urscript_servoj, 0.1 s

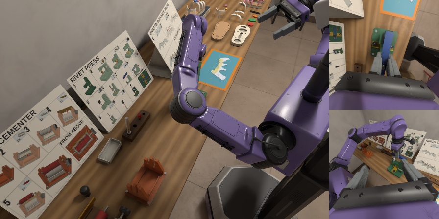R joints 149 71 100 129 111 73 -3, 291 -88 1206, 48 74 -46, 86 -51 6, 94. L joints 116 26 88 85 77 115 -53, 506 52 992, 3 -13 -99, -97 -25 0, 18. Torso joints 584. Base. Camera 51 756 1649, 43 -50 -75, -75 -66 0
servoj([2.5947, 1.2337, 1.7499, 2.2479, 1.9426, 1.2815, -0.0437]) # right
rq_move(0) # right
servoj([2.0329, 0.4616, 1.5354, 1.4845, 1.3376, 2.0132, -0.9255]) # left
rq_move(206) # left
set_torso([0.584])
set_base([0.000, 0.000, 0.0000])

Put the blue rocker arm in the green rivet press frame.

servoj([2.5956, 1.2344, 1.7507, 2.2488, 1.9431, 1.2820, -0.0432]) # right
servoj([2.0199, 0.4665, 1.5402, 1.4967, 1.3298, 2.0045, -0.9145]) # left
rq_move(233) # left
set_base([0.000, 0.000, -0.0001])
